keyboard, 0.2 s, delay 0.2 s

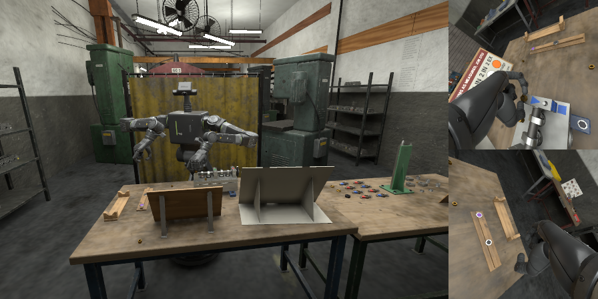R -480 388 1190, -8 99 8, -67 0 -74, 18, tips 17 24 107, 17 70 108, 6 43 74, -10 40 66, -22 39 60. L -169 450 1171, -1 100 0, 67 1 74, 1, tips 8 -35 106, 28 -57 108, 6 -45 70, -10 -41 62, -22 -40 56. Base. Camera 590, 0 26 97, 100 1 0

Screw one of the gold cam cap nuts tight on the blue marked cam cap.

L> z6 thumb 7 0 0 index -6 -1 0
